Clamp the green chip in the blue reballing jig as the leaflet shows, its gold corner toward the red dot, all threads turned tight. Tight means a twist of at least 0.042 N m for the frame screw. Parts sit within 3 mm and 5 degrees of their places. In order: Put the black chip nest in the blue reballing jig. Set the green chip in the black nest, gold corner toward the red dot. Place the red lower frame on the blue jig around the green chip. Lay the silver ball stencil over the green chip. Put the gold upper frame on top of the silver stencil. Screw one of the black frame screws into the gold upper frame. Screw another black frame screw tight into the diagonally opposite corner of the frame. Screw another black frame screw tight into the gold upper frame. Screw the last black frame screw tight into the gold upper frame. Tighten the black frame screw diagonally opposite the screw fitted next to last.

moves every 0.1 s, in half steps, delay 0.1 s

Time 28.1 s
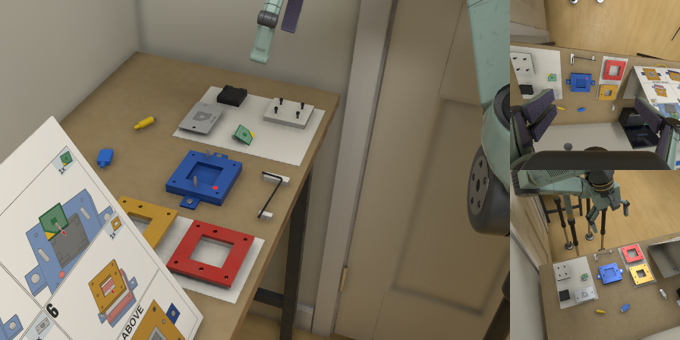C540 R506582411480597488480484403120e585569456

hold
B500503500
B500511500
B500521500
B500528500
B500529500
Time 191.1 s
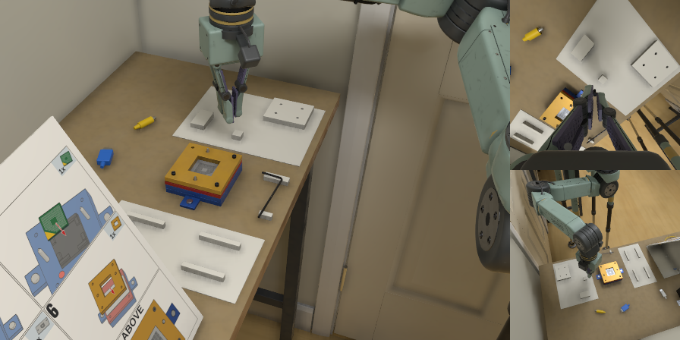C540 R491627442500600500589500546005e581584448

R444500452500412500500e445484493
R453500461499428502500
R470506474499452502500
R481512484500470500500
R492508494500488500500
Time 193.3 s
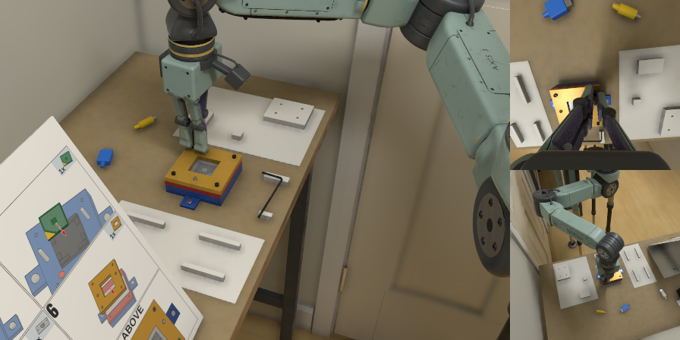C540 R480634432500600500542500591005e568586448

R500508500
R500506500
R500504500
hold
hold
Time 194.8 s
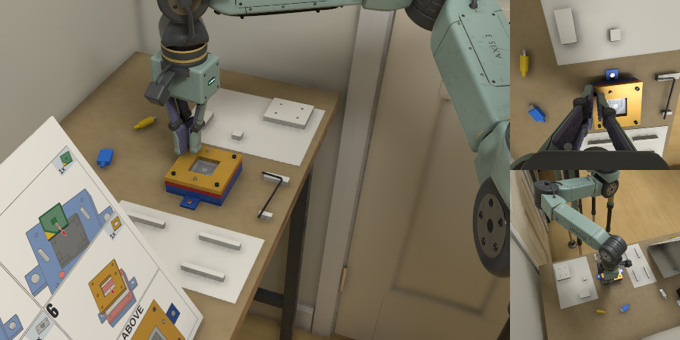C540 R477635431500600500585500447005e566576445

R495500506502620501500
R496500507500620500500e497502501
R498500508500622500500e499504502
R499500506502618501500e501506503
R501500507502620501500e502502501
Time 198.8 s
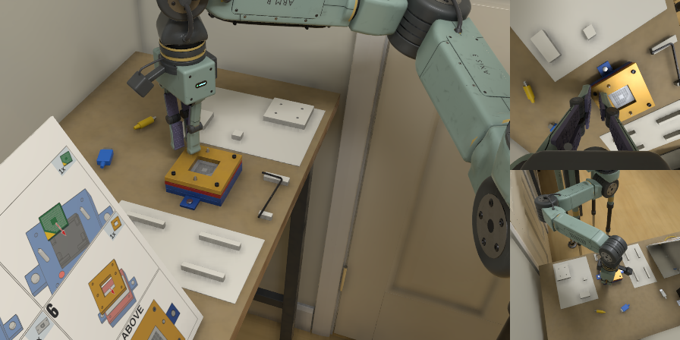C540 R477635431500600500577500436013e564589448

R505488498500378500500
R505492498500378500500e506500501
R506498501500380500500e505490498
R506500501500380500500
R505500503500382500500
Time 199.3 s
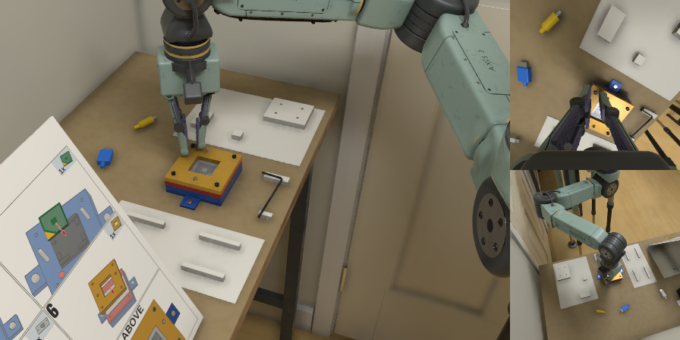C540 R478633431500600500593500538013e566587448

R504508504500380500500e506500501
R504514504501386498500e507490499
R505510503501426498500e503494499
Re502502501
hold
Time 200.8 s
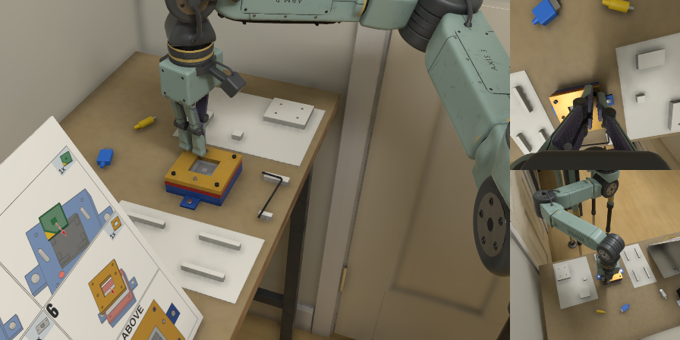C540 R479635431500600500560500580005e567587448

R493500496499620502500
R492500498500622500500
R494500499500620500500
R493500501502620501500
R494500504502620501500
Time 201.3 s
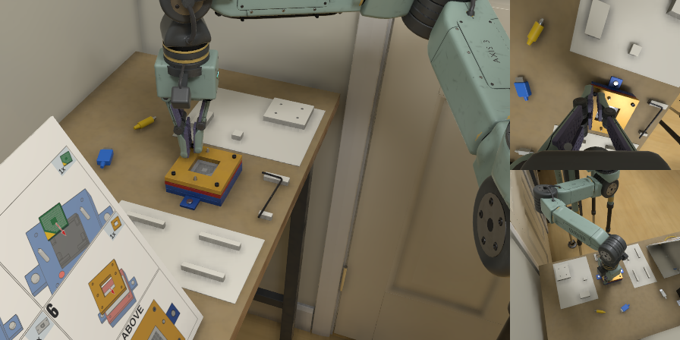C540 R478635431500600500599500487005e567581446

R494500504500622500500
R496500504500618500500e497492496
R497500505500618500500
R497500505502620501500e499494497
R499500506502622501500e499504502
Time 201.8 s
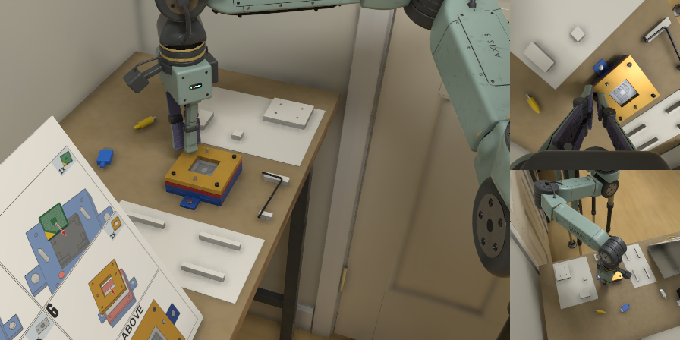C540 R476635432500600500537500407005e566576445

R501500507500622500500
R501500507500620500500e504504502
R504500506500618500500e504504502
R504498504500620500500
R504500504500620500500e504500500
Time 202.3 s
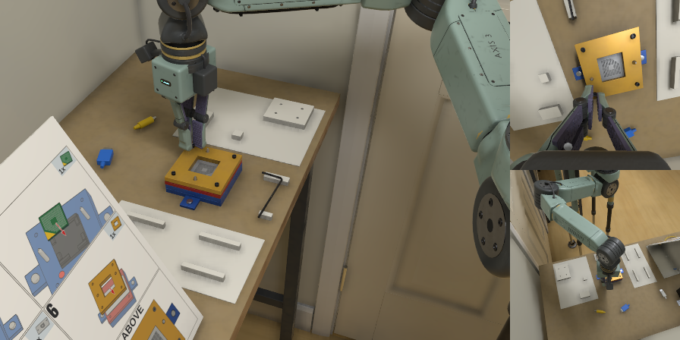C540 R477635433500600500429500430005e567575445

R505500503500620500500e504504502
R506498501500622500500e504500500
R507500499500620500500e504502502
R505500498500620500500
R506500496500620500500e504502502
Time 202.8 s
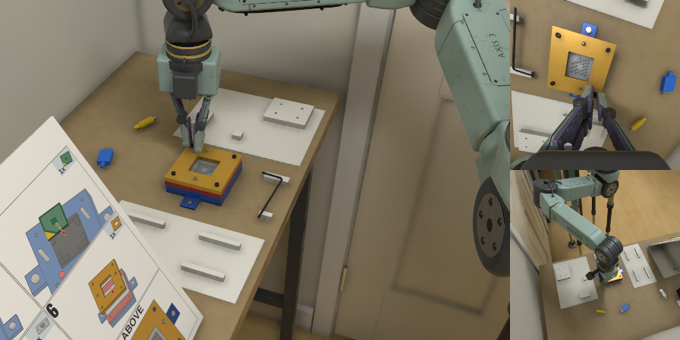C540 R478635434500600500402500518005e568576445

R504500496500612500500e504506502
R502500496500572500500
R501498498500530500500
hold
hold
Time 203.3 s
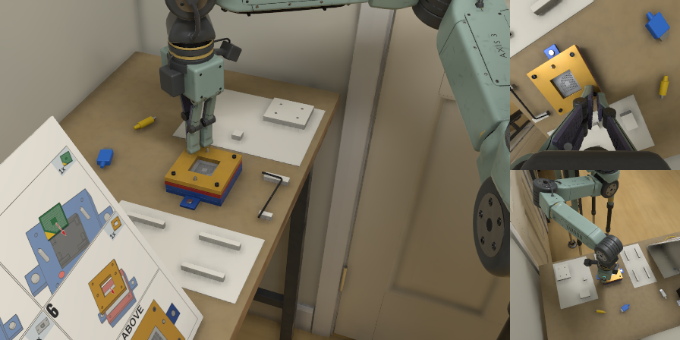C540 R479635433500600500432500573005e569576445

R498498499500498500510
R498498499500498500507
hold
hold
R500500500500492500500
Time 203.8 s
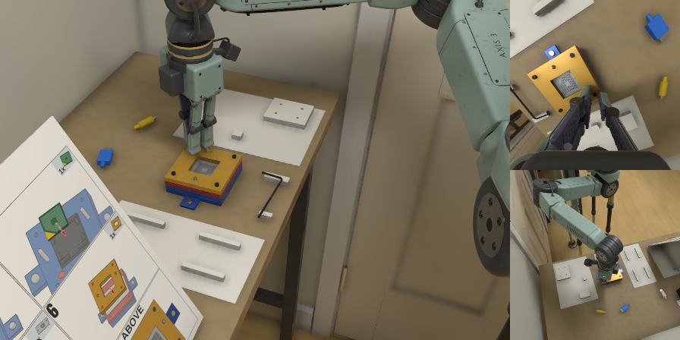C540 R479635433500600500432500573013e569576445

R499494502500454500500
R496486503500410500500
R494488504500384500500
R494496504500378500500
R493500501500380500500
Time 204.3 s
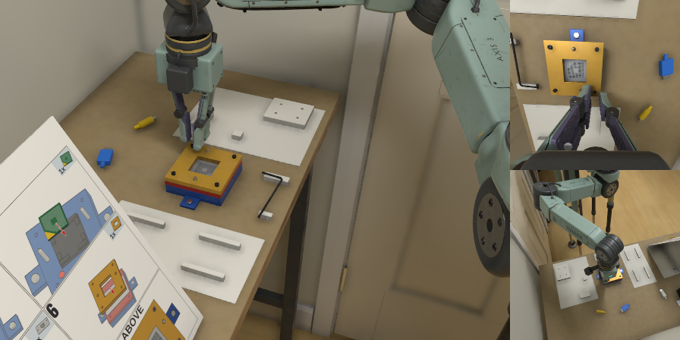C540 R478633434500600500402500518013e568579446

R494500499500380500500
R493500496500378500500
R496502496500380500500
R496508496500380500500
R496512494500378500500e490534506
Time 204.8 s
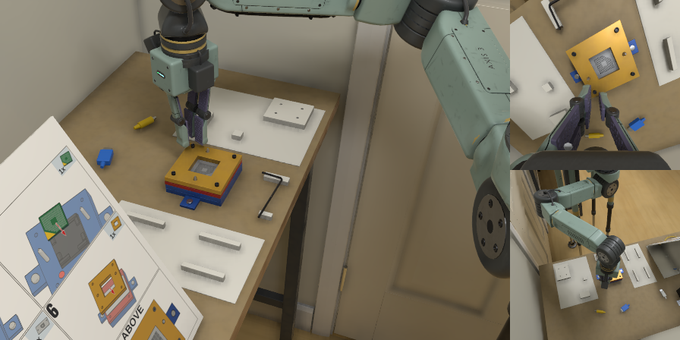C540 R477633433500600500444500417013e565586448

R496510494500378500500e499508502
R499504493500380500500e501492498
R503498495502382501500
R504500493500382500500
R503500495500378500500e500498500
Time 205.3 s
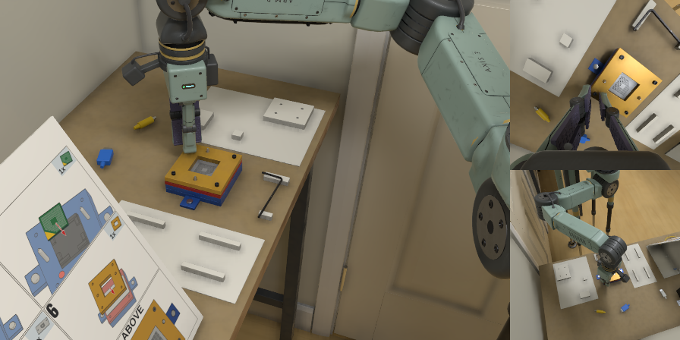C540 R476634432500600500536500407013e564588448

R503498495500380500500e507488499
R506492496500378500500
R508490497500380500500e502504501
R507492499500380500500e505488498
R506496501500378500500e507490499
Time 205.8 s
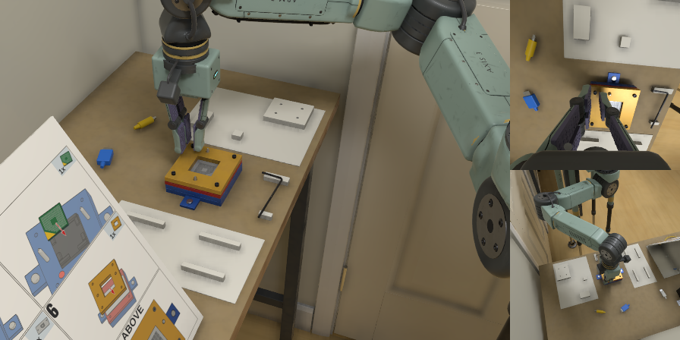C540 R478633431500600500600500498013e566587448

R505500503500380500500
R505502503500380500500e504498500
R505508503501382498500e507492499
R504512504501390498500
R503512504500428500500
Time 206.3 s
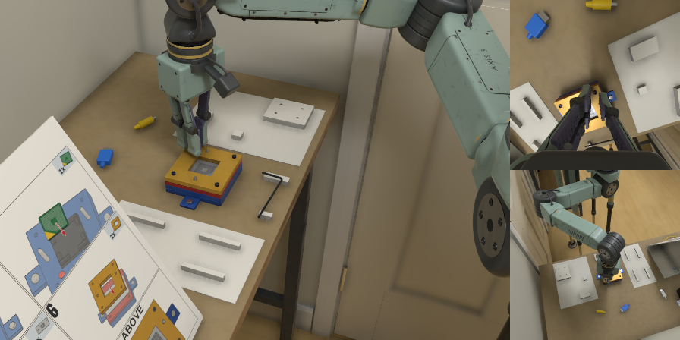C540 R479634431500600500553500585013e567587448

R501506503500468500500
R500500500
R498500499500500500487
hold
R500500500
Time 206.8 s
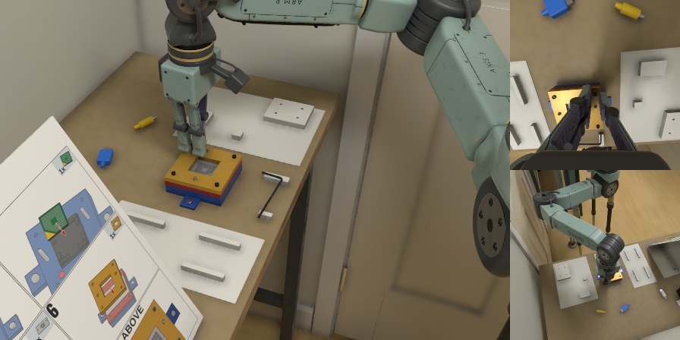C540 R479635432500600500541500591008e567589448

hold
hold
hold
R501500498500508500500
R499500497500546500500
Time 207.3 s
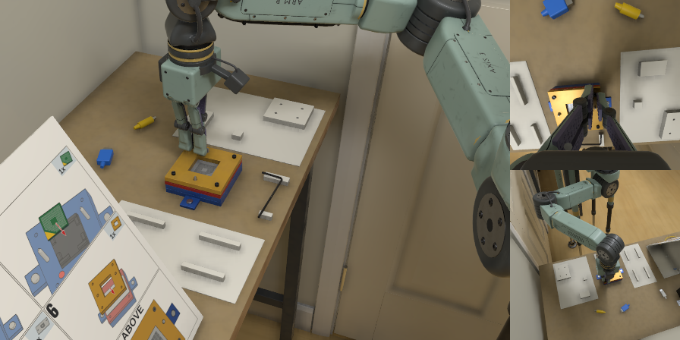C540 R479635432500600500541500591005e567589448

R497500496500590500500
R496500496500616500500
R496500496500620500500
R495500497500620500500
R494500499500618500500
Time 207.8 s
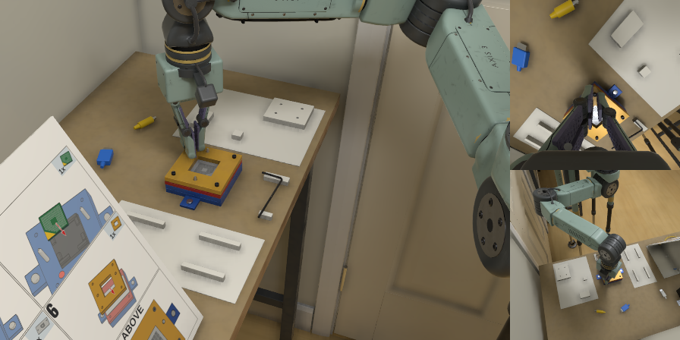C540 R478635431500600500595500531005e567584447

R494500499500620500500
R493500501499620502500
R495500502499622502500
R494500504502620501500
R496500504500620500500e496496498
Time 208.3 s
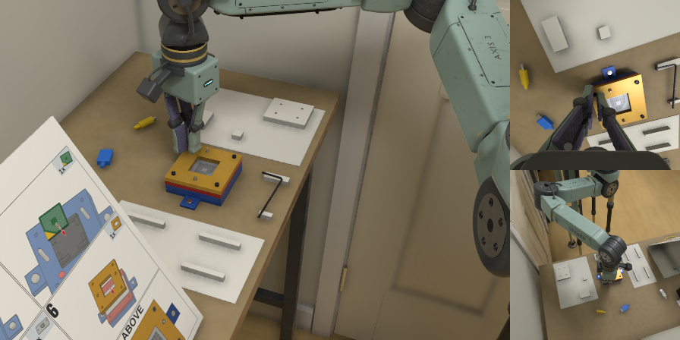C540 R477635431500600500573500432005e566578445

R496498504500620500500
R497498505500620500500e500500500
R499498506502620501500e502502501
R499498506502618501500
R501498507500620500500e504500500
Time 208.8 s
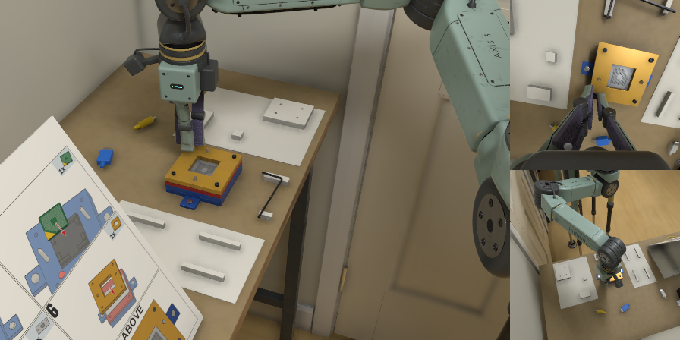C540 R477635433500600500476500403005e566576445

R502498505500620500500e505504503
R504498504500622500500
R504498504502620501500e505504503
R505498503502620501500
R506498501500620500500e506502501
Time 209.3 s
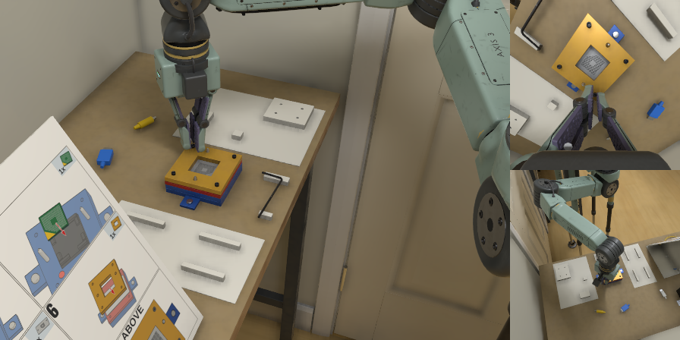C540 R478635434500600500404500474005e567575445

R506498501500620500500e505506503
R505498498500622500500
R505498498500614500500
R503498499500574500500
hold
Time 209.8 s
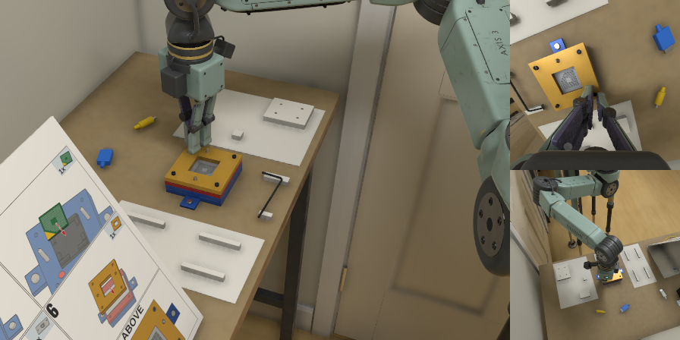C540 R479635433500600500426500568005e569574444

hold
hold
R500498500500500500510
R500498500500500500507
hold
hold
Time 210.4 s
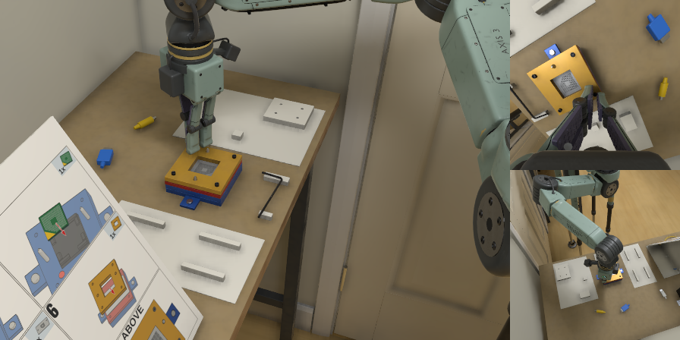C540 R479635433500600500431500572012e569573444

R500496500500474500500
R496490503500430500500
R495488502500396500500
R495492502500382500500
R495498502500380500500
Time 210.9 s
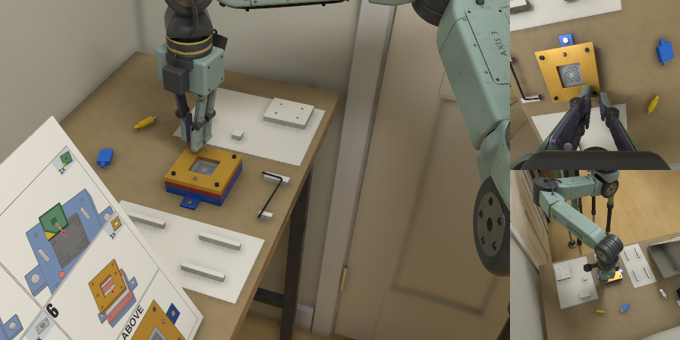C540 R478633434500600500404500527013e568577445

R493500501500382500500e488536510
R492500498500380500500
R494500495500378500500
R496504496500378500500
R496510494500378500500
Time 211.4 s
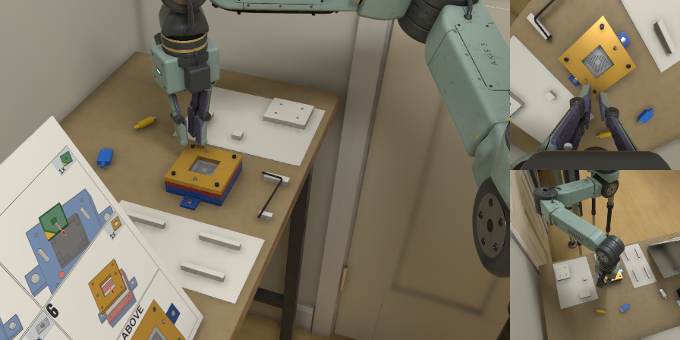C540 R477633433500600500429500430013e565584447

R498512495500382500500
R499506493500378500500
R499502493500380500500e497506501
R501500494500382500500e501492498
R503500495500380500500
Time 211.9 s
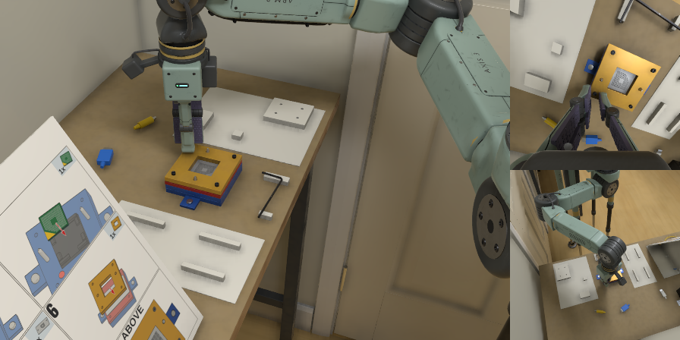C540 R476634432500600500527500404013e564588448

R504500496500382500500
R504498496500378500500e502502501
R506490496500380500500e508480497
R506488496500380500500
R507494499500380500500e506498501
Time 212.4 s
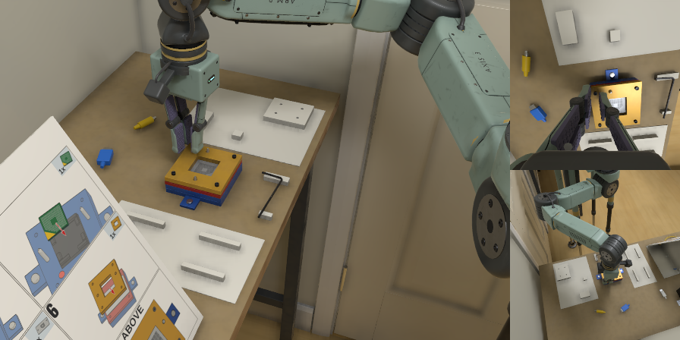C540 R478633431500600500597500475013e565587448

R505500503500380500500e509494500
R507500504500380500500
R505504503500378500500
R504512504500382500500
R503514504500408500500
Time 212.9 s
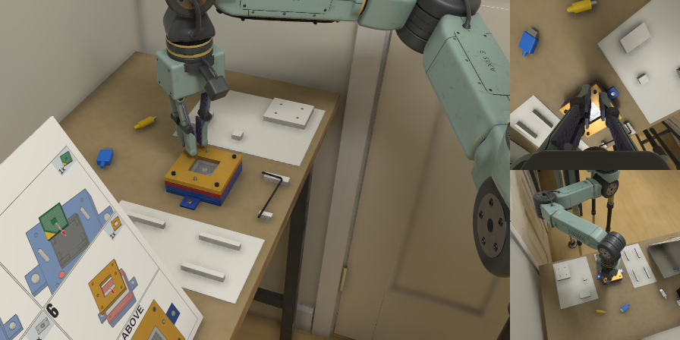C540 R479633431500600500576500565013e567588448

R501508503500450500500
hold
hold
R500500500500500500487
hold
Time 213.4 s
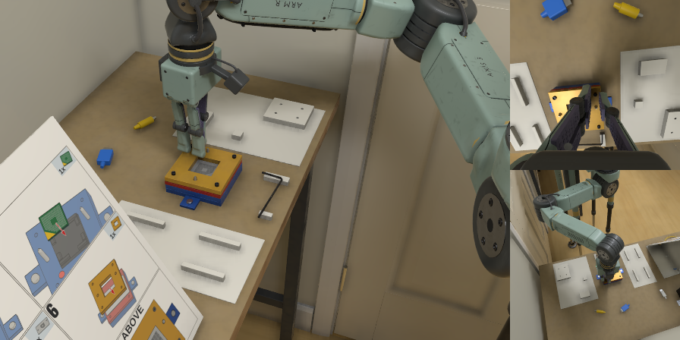C540 R479635432500600500542500591013e567592449

hold
hold
hold
hold
hold
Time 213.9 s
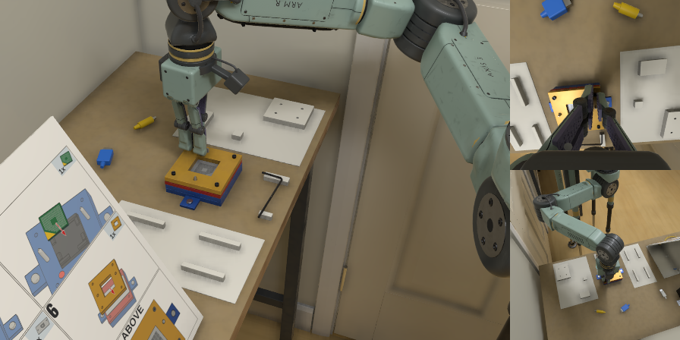C540 R479635432500600500542500591005e567592449

hold
R499500497500526500500
R498500495500570500500
R496500494500604500500
R496500496500620500500
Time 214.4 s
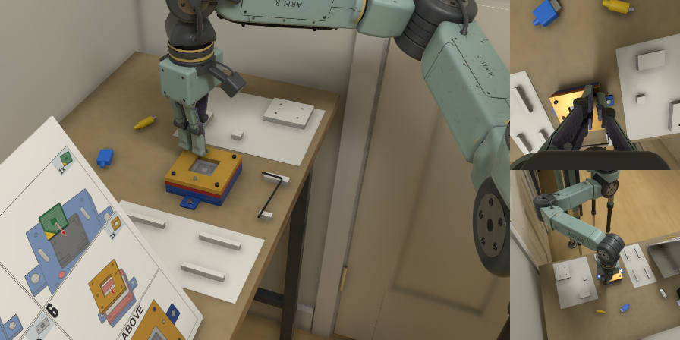C540 R479635431500600500568500573005e567589448

R495500497500618500500
R495500497500618500500
R494500499500620500500e497468492
R494500499500620500500
R493500501499618502500
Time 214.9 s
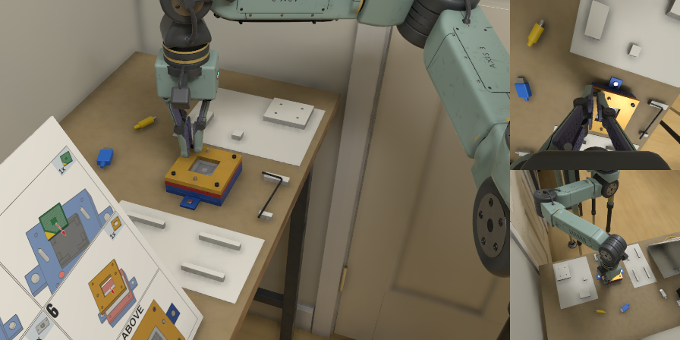C540 R478635431500600501599500486005e566584447

R495500502499620502500
R494500504499620502500
R496500504500622500500
R497498505500622500500e501482494
R497498505502618501500e500500500
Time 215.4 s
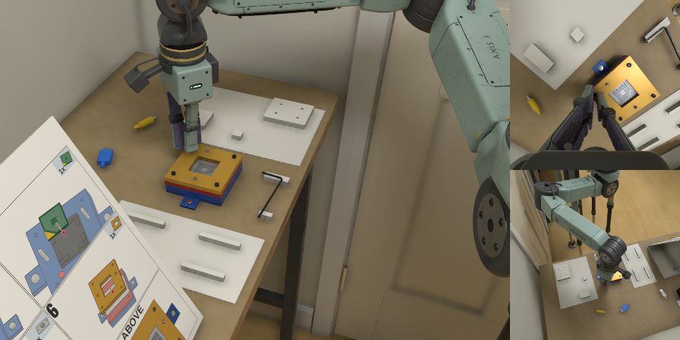C540 R477635432500600500536500407005e566577445

R499498506502620501500
R501498507500620500500e503498499
R502498505499622502500e504500500
R502498505500620500500
R504498504502622501500e505504503
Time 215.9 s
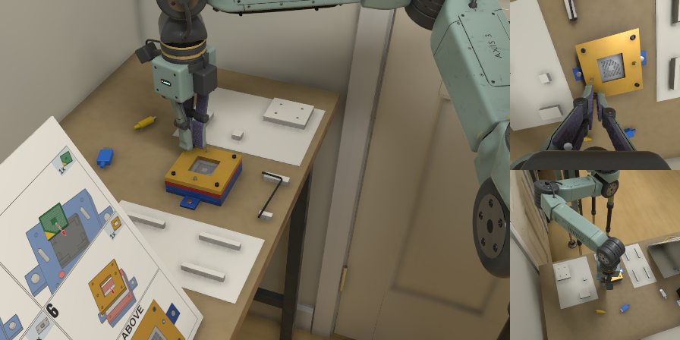C540 R477635433500600499429500429005e567575445

R505498503502622501500
R505498503500622500500e507506504
R506498501500620500500e505504503
R505498498500620500500
R505498498500622500500
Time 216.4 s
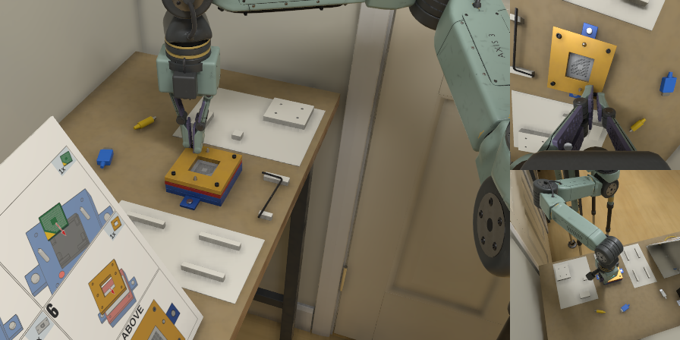C540 R478635434500600500404500527005e569576445

R504498497500596500500
R503498499500550500500
R500498500500516500500
hold
hold
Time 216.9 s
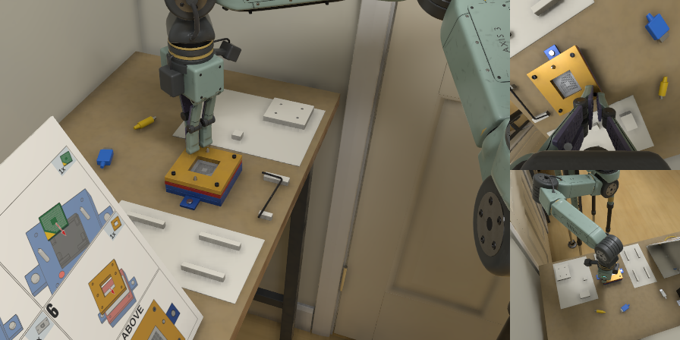C540 R479635433500600500432500573005e569572444

R500498500500500500510
R500498500500500500507
hold
hold
R499496502500474500500
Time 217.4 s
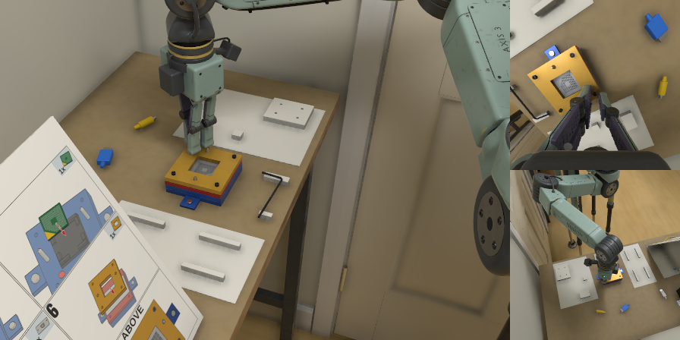C540 R479635433500600500432500573013e569571443

R496490503500430500500
R495488502500396500500
R495494502500382500500e492536512
R495498502500380500500
R494500499500380500500
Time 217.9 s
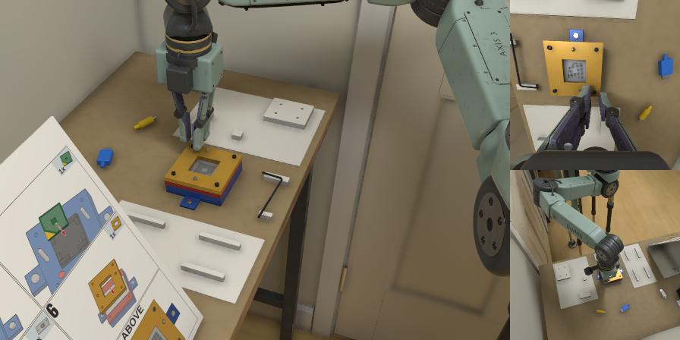C540 R478633434500600500402500519013e568576445

R493500496500382500500
R494500495500380500500
R496504496500380500500
R496510496502378501500
R498512495502378501500
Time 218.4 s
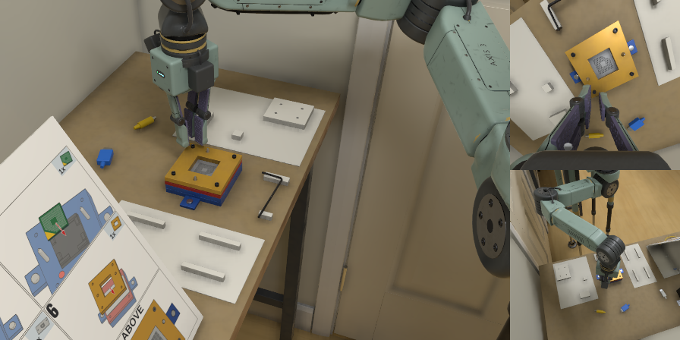C540 R477633433500600499435500424013e565583447

R499506493500378500500
R501500494500380500500
R501500494500378500500e500500500
R503502495500378500500
R503500495500380500500
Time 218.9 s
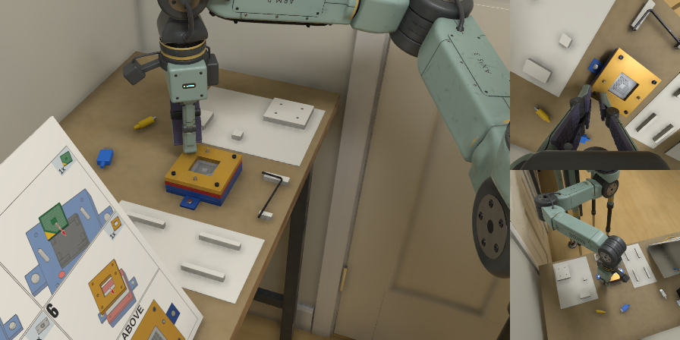C540 R477634432500600500545500411013e565588448

R504498496500380500500e502502501
R506490496500380500500e506478496
R507488499500378500500e504484497
R507492499500378500500
R506500501500382500500e504496500
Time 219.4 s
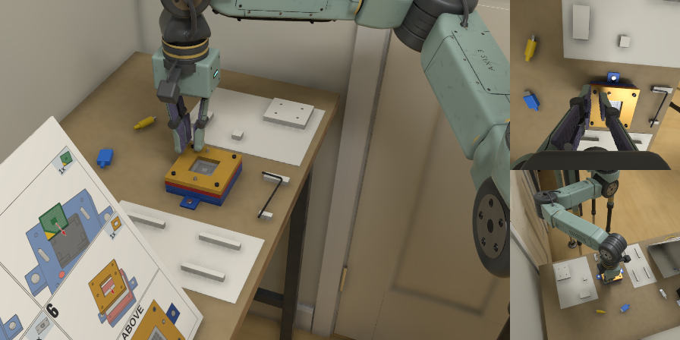C540 R478633431500600500600500496013e566588448

R506500501500380500500e507490499
R505504503500380500500
R504512504500380500500
R502514505500406500500
R501508503500450500500
